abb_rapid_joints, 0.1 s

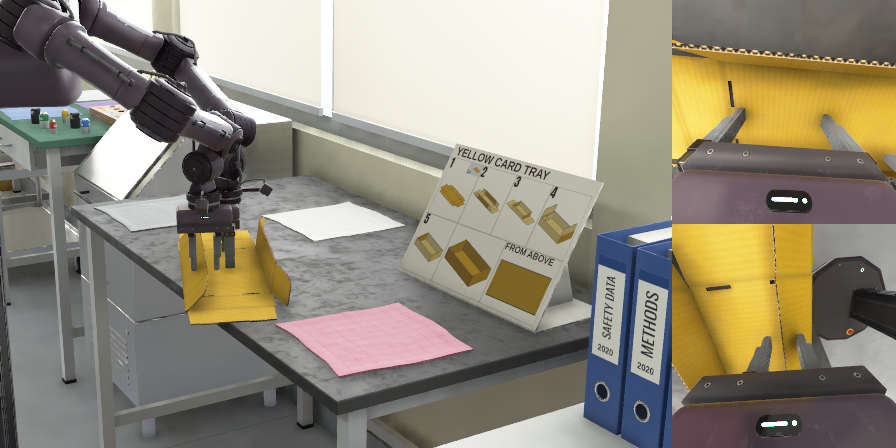R joints 58 27 -95 93 -71 -29 61, 371 -77 845, -1 0 -100, -100 -2 1, 35. L joints 62 21 -101 78 -63 -21 146, 424 77 815, 0 0 -100, 3 -100 0, 110. Torso joints 860. Base. Camera 342 -2146 1523, 14 95 -28, 99 -14 0
T_ROB_R: MoveAbsJ [57.8,27.0,-94.9,92.7,-70.9,-28.9,60.9], vmax, fine, tool0;
T_ROB_R: g_MoveTo 35.2;
T_ROB_L: MoveAbsJ [61.7,21.4,-101.1,78.4,-63.1,-21.4,145.8], vmax, fine, tool0;
T_ROB_L: g_MoveTo 109.7;
Set_torso [859.5];
Set_base [0.0,0.0,0.0];

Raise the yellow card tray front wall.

T_ROB_R: MoveAbsJ [57.7,27.2,-95.0,93.0,-70.7,-29.3,61.1], vmax, fine, tool0;
T_ROB_R: g_MoveTo 34.9;
T_ROB_L: MoveAbsJ [61.0,21.0,-101.7,77.0,-61.9,-21.1,144.5], vmax, fine, tool0;
T_ROB_L: g_MoveTo 110.0;
Set_torso [858.3];
Set_base [-0.1,0.0,0.0];
